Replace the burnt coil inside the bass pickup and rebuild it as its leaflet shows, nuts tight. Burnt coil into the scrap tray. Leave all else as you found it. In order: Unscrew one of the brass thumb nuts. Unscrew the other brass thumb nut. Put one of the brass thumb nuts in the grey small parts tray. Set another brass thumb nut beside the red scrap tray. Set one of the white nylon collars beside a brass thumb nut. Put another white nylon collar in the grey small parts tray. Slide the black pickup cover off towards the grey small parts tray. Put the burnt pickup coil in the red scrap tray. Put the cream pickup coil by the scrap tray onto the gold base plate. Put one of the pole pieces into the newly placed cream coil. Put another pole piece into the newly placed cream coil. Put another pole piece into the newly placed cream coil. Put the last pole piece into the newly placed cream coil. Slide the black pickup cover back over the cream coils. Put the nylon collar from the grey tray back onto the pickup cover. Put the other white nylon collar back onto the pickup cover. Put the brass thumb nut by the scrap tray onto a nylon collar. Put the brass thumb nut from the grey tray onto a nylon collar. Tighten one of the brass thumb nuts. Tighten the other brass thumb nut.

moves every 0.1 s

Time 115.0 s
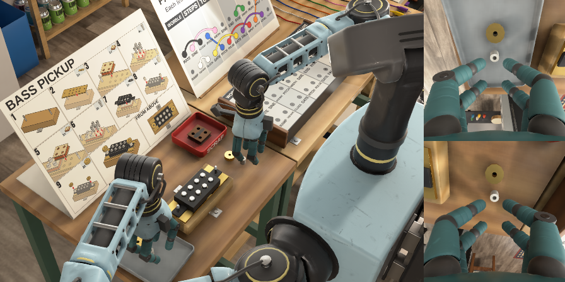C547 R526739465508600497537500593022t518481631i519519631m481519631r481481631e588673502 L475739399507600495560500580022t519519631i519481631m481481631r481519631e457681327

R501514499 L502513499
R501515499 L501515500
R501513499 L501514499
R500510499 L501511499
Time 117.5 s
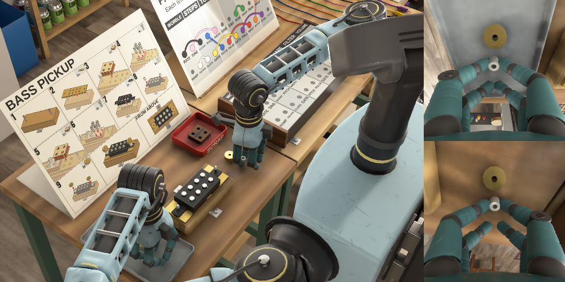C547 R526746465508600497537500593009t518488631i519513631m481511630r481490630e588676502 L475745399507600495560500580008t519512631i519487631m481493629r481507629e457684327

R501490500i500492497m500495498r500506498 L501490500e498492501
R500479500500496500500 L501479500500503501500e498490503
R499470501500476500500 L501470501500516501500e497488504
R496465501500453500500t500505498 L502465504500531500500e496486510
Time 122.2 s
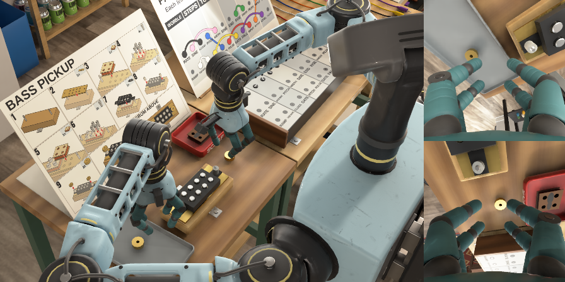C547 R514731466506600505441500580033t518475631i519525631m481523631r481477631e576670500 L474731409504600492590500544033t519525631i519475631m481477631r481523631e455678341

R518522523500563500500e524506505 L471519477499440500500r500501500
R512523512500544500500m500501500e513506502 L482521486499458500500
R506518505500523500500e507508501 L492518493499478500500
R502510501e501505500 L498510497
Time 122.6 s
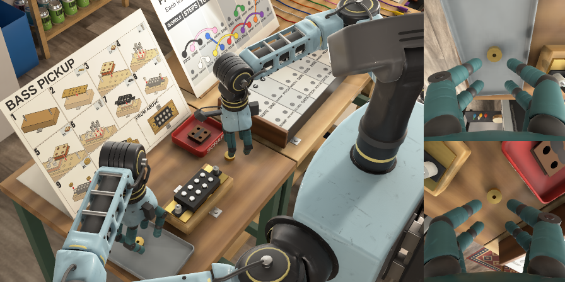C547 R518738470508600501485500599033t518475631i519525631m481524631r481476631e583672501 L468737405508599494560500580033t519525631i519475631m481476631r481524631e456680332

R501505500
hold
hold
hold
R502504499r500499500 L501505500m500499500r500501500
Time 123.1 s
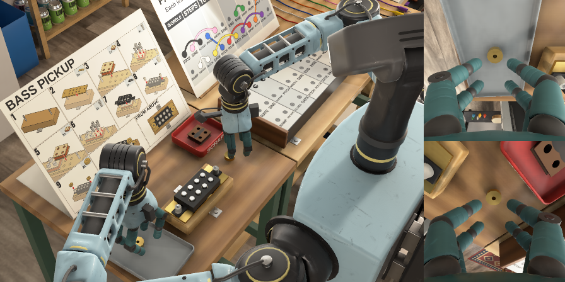C547 R518739470508600501486500599033t518475631i519525631m481525631r481476631e583673501 L468738404508599494560500580033t519525631i519475631m481476631r481524631e456681332

R503509499 L502510499
R503513499 L502514499
R502515499 L502515499
R501513499 L502514499
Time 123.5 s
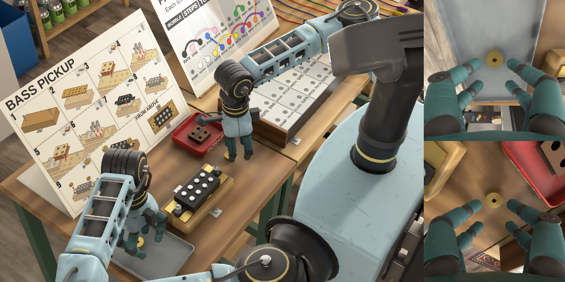C547 R519743470508600501485500599033t518475631i519525631m481525631r481475631e583674501 L468742405508599494560500580033t519525631i519475631m481475631r481525631e456682332

R500511499 L501511499
hold
hold
R501500499
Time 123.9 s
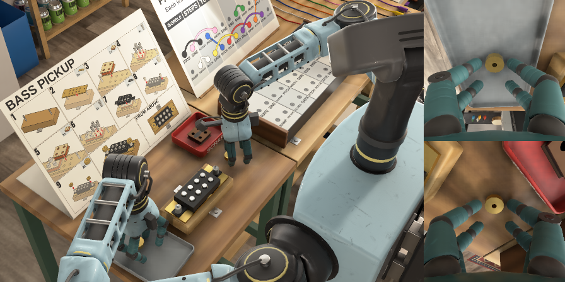C547 R518746470508600501485500599033t518475631i519525631m481525631r481475631e582676501 L468745404508599494560500580033t519525631i519475631m481475631r481525631e456683332

hold
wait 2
Rt500509500i500495500m500495500r500510500 Lt500495500i500505500m500510500r500495500
hold
Rt500504500i500495500r500504500 Lt500495500i500505500m500504500r500495500
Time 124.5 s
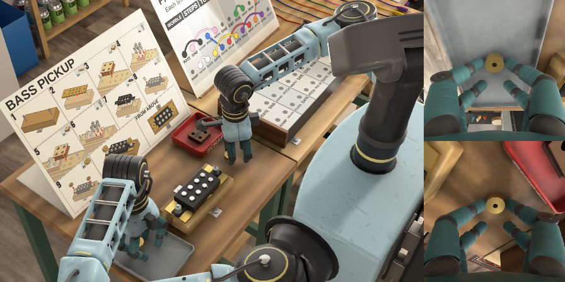C547 R519746470508600501485500599023t518482631i519521631m481521631r481482631e582676501 L468745404508599494560500580025t519520631i519479631m481482631r481521631e456683332

Rt500503500i500495500m500495500r500504500 Lt500495500i500505500m500504500r500495500
Rt500499500i500501500m500496500 Lt500495500i500505500r500495500
Ri500501500m500496500 Lt500499500i500501500m500501500r500499500
Rt500504498i500492497m500495498r500506498 Lt500496498i500509497m500507498r500493498
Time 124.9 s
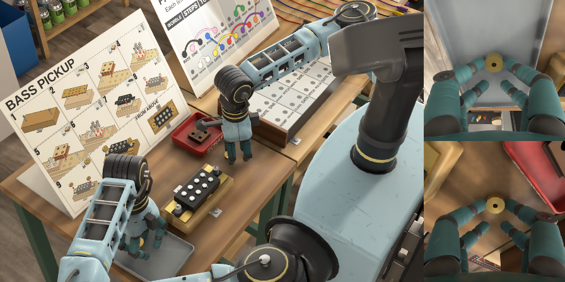C547 R519746470508600501485500599024t518482631i519521631m481516631r481485631e582676501 L468745404508599494560500580022t519519631i519480632m481484631r481517631e456683332

Rt500510497i500483495m500488495r500513495 Lt500491496i500516494m500513495r500487495
Rt500514495i500478492m500483492r500517492 Lt500487495i500521491m500517492r500483492
Ri500481492m500486494 Lr500487494
R501494499t500513495i500480492r500508496 L501494500t500487495i500521491m500509496r500491496
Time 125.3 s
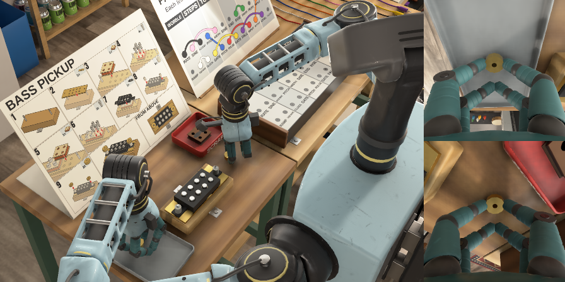C547 R519746470508600501485500599019t518484630i519518631m481507627r481495627e582676501 L468745404508599494560500580019t519517630i519482631m481495627r481507627e456683332

R501484499 L501484500i500520492r500492497
R500478501500492500500 L502477502500487500500
R499477502500477500500 L504476504500464500500
R498478503500464500500 L506477509500444500500e499494502
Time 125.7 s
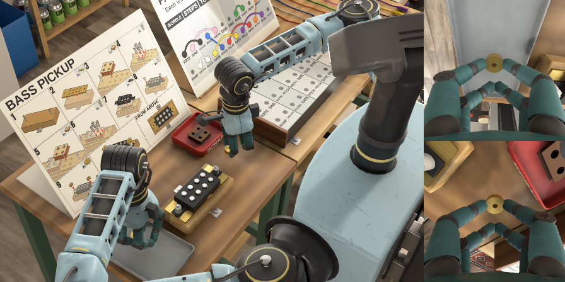C547 R518739470507600502470500595019t518484630i519518631m481507627r481495627e583673501 L469738406509599496539500592018t519517630i519482631m481495627r481507627e456682332

R496477502501457500500 L508476513500433500500e498492502
R494476498500455500500 L511476517500429500500
R492476493500454500500 L514476521500428500500
R489478488500454500500 L516479523500428500500
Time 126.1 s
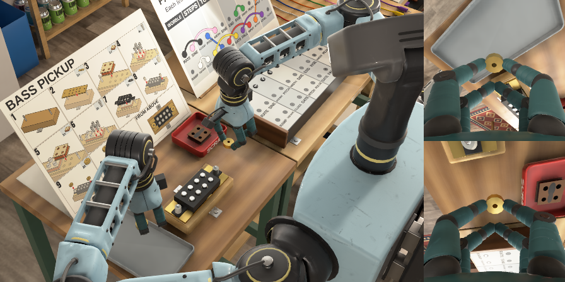C547 R516731470505600506425500566019t518484630i519518631m481507627r481495627e582670501 L472730412509600504457500590018t519517630i519482631m481495627r481507627e455679333

R486480484501454500500 L517482525500428500500
R484483480500454500500 L517486525501428500500
R483487477500454500500e476491493 L517490524501428500500
R482491476500454500500 L516493521501428500500
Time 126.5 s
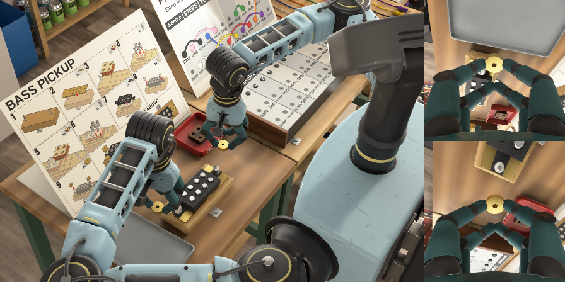C547 R510726463501600508401500517019t518484630i519518631m481507627r481495627e575667500 L478725421502600509404499527018t519517630i519482631m481495627r481507627e455679342

R483495476500455500500 L515496518501427499500
R484499477500455500500 L513500514501427499500
R486502480500454500500 L510504510501428500500
R489508485500462500500 L507508506501441500500
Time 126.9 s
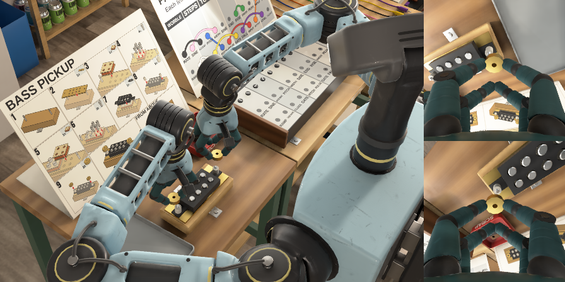C547 R504726456497600508407500463019t518484630i519518631m481507627r481495627e568666497 L481726426494599508417500445018t519517630i519482631m481495627r481507627e456681350

R494513491500477500500 L504513502501464500500
R498514496 L502513500
L501509499
R501503499
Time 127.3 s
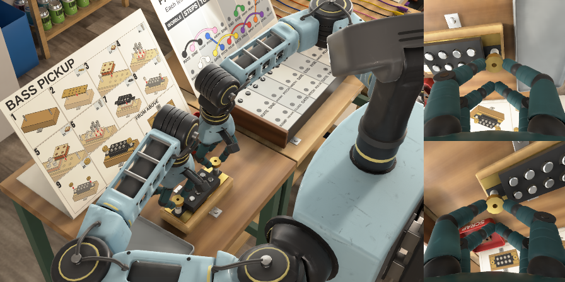C547 R503730454497600507413501451019t518484630i519518631m481507627r481495627e566668496 L482730426493599508431500428018t519517630i519482631m481495627r481507627e457683352

L501500499500500500500
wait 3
R501500500 L500500500
R502501500 L500501499
R502502500 L500502499
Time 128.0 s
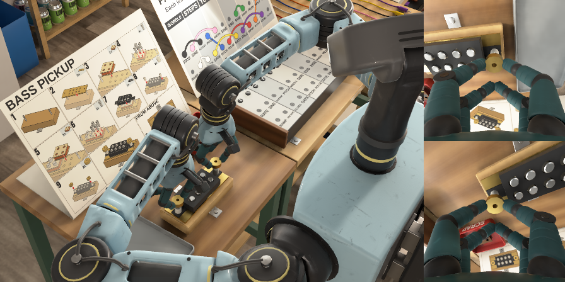C547 R503730454496600507413500451019t518484630i519518631m481507627r481495627e566669496 L482730426493599507431500428018t519517630i519482631m481495627r481507627e457683352

R501502499 L500502499
R501503499 L501503499
R501504499 L501504499
hold
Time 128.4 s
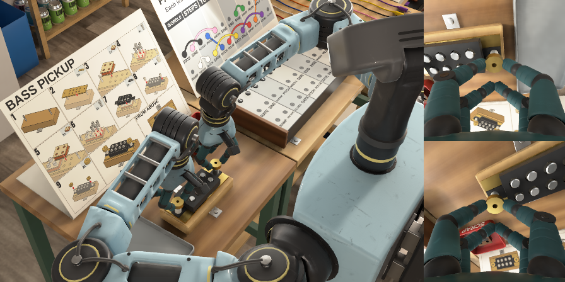C547 R503731454496600507413500451018t518484630i519518631m481507627r481495627e566669496 L482731426493599507431500428018t519517630i519482631m481495627r481507627e457684352

hold
R501499499 L501499499
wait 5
R504500500499524500500 L504500502500524501500
R507500501498549500500 L507500503501549501500
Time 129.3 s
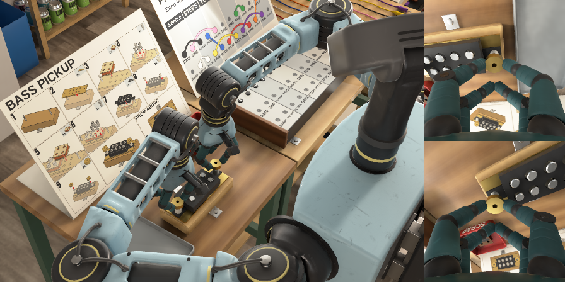C547 R504731454497600507410500457018t518484630i519518631m481507627r481495627e566669496 L482731426493599508426500432018t519517630i519482631m481495627r481507627e457684352

R510500501498567500500 L510499503502567501500
R511500499498573500500 L511499502502572501500
R510500496499574500500 L511500499502573500500
R510500494500575500500 L511500497502574500500
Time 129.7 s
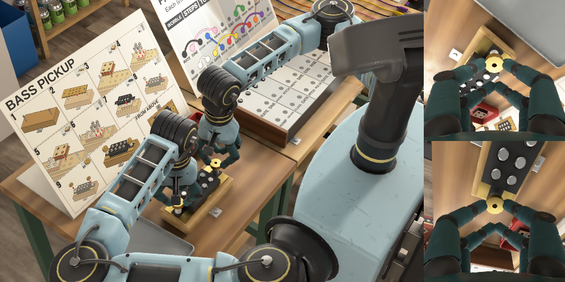C547 R507732454502600505407500537018t518484630i519518631m481507627r481495627e567671497 L485731428501599513400500508018t519517630i519482631m481495627r481507627e457683350

R508500492500574500500e500502500 L510500495501574500500
R506500491501574500500e498502499 L509500493500574500500
R504500490501575499500e497501499 L507500492500574500500
R502500489500575498500 L505500491500574501500
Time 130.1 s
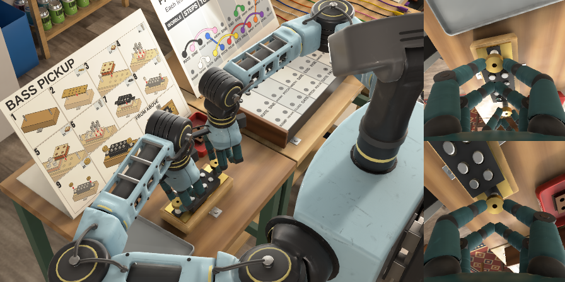C547 R510732451506600502471500596018t518484630i519518631m481507627r481495627e567672497 L489731426511599507443500582018t519517630i519482631m481495627r481507627e456681350

R499500489500575497500 L503500490500574502500
R497499490499574497500 L501500489500574503500
R495500491498574497500 L499500489500574503500
R494500492498575498500 L497500490501574503500
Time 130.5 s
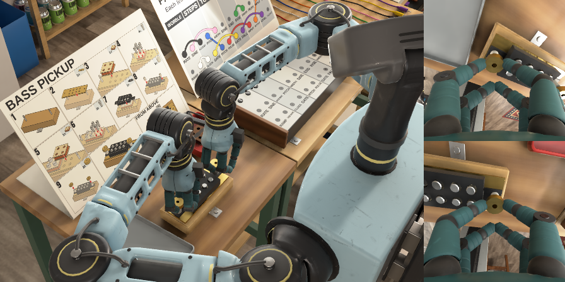C547 R509731448508600495556500583018t518484630i519518631m481507627r481495627e566674496 L489731422510599497528500596018t519517630i519482631m481495627r481507627e457680352

R492500494498575498500 L494500491501574503500
R492500496497575499500 L493500492502574502500
R491500499497574500500e508501503 L491500494502574501500
R491500500498574500500e507499503 L490500497502574501500
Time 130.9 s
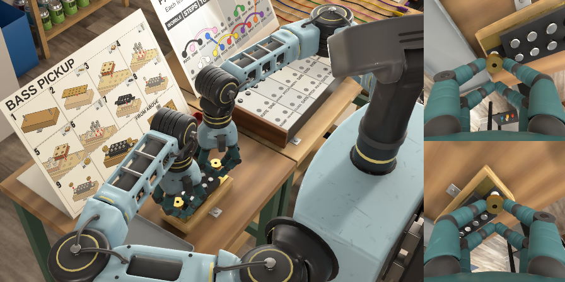C547 R506731446501599488600500508018t518484630i519518631m481507627r481495627e568675497 L487732419503600493592500539018t519517630i519482631m481495627r481507627e456678352

R492500502498575500500 L489500499502574501500
R492500504499575500500 L490500501502574500500
R494499506500575500500 L490499504501574500500
R495499507500574500500 L491499506500574500500e499492500
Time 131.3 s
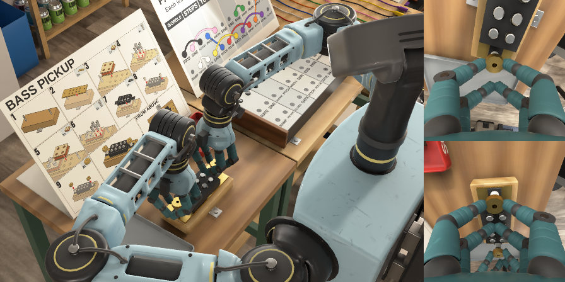C547 R502731447491599491569500428018t518483630i519518631m481507627r481495627e569675497 L483732419498600495588500453018t519517630i519482631m481495627r481507627e456676351

R497499508500574499500 L493498508500574501500e500490504
R499498509500574499500 L496497509499574501500
R501498509500575498500 L498497510500574502500
R503498509500571498500 L500497510500570502500
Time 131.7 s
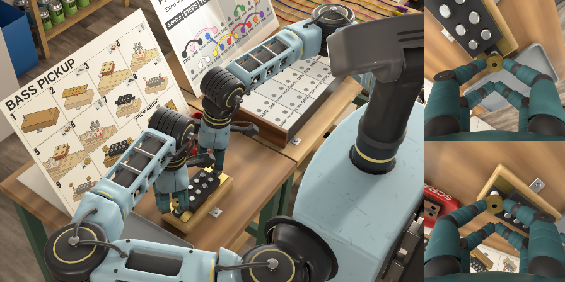C547 R501731451489599501487499401018t518483630i519518631m481507627r481495627e568675497 L481732422494600499520500402019t519517630i519483631m481495627r481507627e456674352

R503498506500550498500 L501497507500549502500
R502498502500526499500 L501497504500526501500
hold
hold
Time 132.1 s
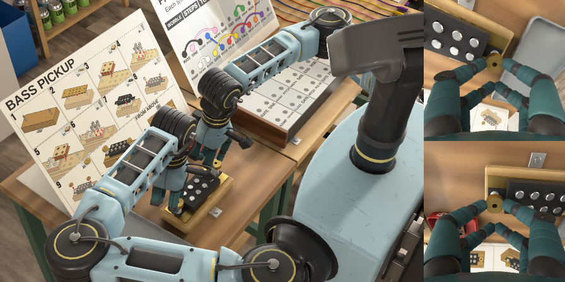C547 R502731453492600505446500416019t518483630i519518631m481507627r481495627e567676496 L481731424492600502476500403019t519518630i519483631m481495627r481507627e456673353

hold
hold
R501499499 L501499499500500500500
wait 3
L501499499500500500500
R501499499
hold
hold
Rm500493496r500506496 Lm500507496r500493496
Rm500494497r500506497 Lm500506496r500494496
Lt500487496i500520491
hold
Rt500511497i500484494m500496498r500504498 Lt500490497i500516494m500504498r500496498
Rt500504499i500494498m500500499r500500499 Lt500496499i500506498m500500499r500500499
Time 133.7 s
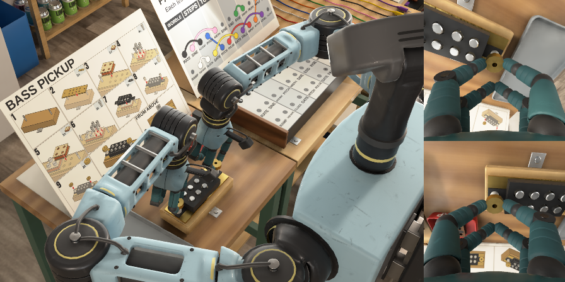C547 R502731453491600505446500416019t518483631i519518631m481507627r481494627e567676496 L481731424492600502475500403019t519518631i519483631m481495626r481507627e456673353

R500498499500498500500t500499500i500501500m500503500r500497500 L501498499500496500500t500501500i500499500m500497500r500503500
R499498496501478501500t500497500i500503500m500505500r500495500 L501498496500477499500t500503500i500497500m500495501r500505501
R499499493501454502500t500495500i500505500m500506501r500494501 L501500493501453498500t500505500i500496500m500494501r500506501
R500500490501436502500 L502501490501435498500
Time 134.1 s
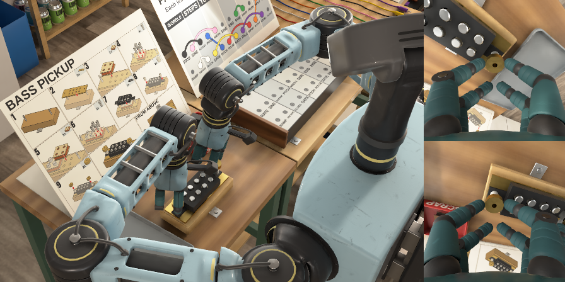C547 R501731451489599503476500403027t518479631i519522631m481512627r481489627e567676497 L481731423493600500509500400026t519522631i519479631m481490627r481512627e456673352

R501500490500428502500i500502499 L503501489501428498500t500501500m500492502r500506502
R503500490500426502500i500500499m500506502r500493502 L505500490501426499500m500491502r500507502
R504499490499426502500i500499500m500508503r500491503 L507500491500426499500i500499500m500491503r500508503
R506499491499426501500i500500501m500508503r500491503e503497502 L509499493500426500500t500501500m500493502r500507502
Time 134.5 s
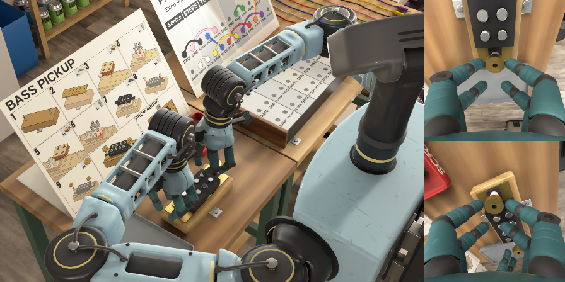C547 R502731448489599492560500420029t518477631i519523630m481518629r481482629e569676497 L483732420497600496582500443028t519522631i519477631m481481630r481519630e456676351

R508499493500426501500m500506502r500493502 L511499495499426500500t500501500m500495502
R509500495501425500500r500496501 L511500497499426500500
R510500496501425500500 L511499500498426500500
R510500498502425500500 L511499503498425499500
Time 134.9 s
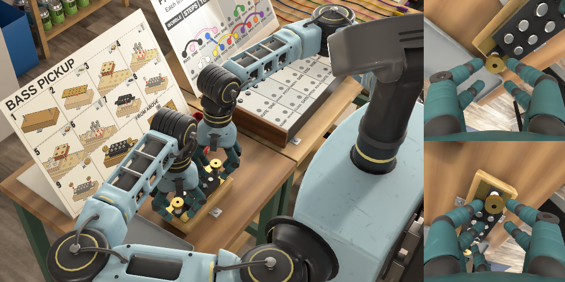C547 R505731446499599487600500496030t518477631i519523631m481522631r481477631e568675497 L486731419502600493596500528030t519523631i519477631m481477631r481523630e456678352

R511500501502426500500 L510499505498425498500e501503503
R510500503503426501500 L508499506498425498500
R510499505503426502500 L507499508498426498500
R508499506502426502500 L505499508498426497500
